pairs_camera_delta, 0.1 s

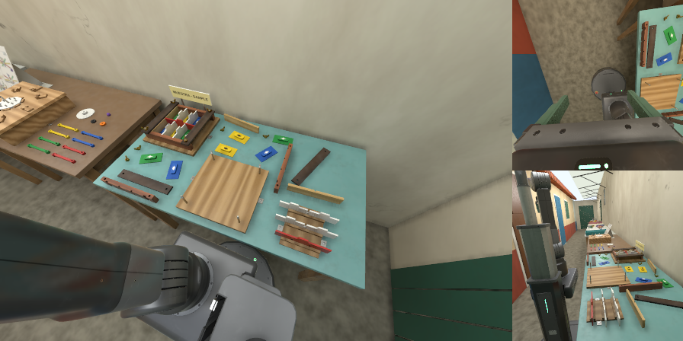R -596 81 148, 0 56 83, 37 -77 52, 110. Base. Head -68 56. Camera 710, 0 -56 -83

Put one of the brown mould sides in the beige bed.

position x=-1 y=+0 z=+0 | base forward=+2 left=-8 turn_left=+1.1 | head pan=+0.1 tilt=+0.0
